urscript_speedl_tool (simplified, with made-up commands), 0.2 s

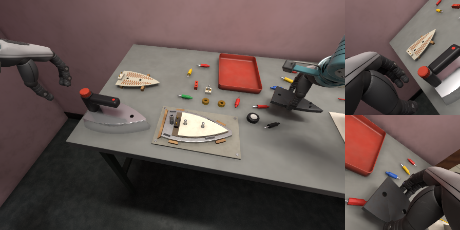R 356 343 343, 0 100 -1, 54 1 84, 62, tips 16 9 125, 24 87 125, 6 84 125. L -286 268 305, 0 100 0, -25 0 -97, 38, tips 15 -20 125, 24 -73 126, 7 -74 126. Base. Camera 1205, 0 77 63, 100 0 0

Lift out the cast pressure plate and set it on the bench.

right: speedl(in_tool([-0.105, 0.112, 0.093, -0.03, 0.01, 0.18]), a=5)
right: rq_move(130)
right: set_thumb([0.000, 0.000, 0.000])
right: set_index([0.000, 0.000, 0.000])
right: set_middle([0.000, 0.000, 0.000])
left: speedl(in_tool([0.000, 0.000, 0.000, 0.00, 0.00, 0.00]), a=5)
left: rq_move(153)
left: set_thumb([0.000, 0.000, 0.000])
left: set_index([0.000, 0.000, 0.000])
left: set_middle([0.000, 0.000, 0.000])
set_base([0.000, 0.000, 0.00])
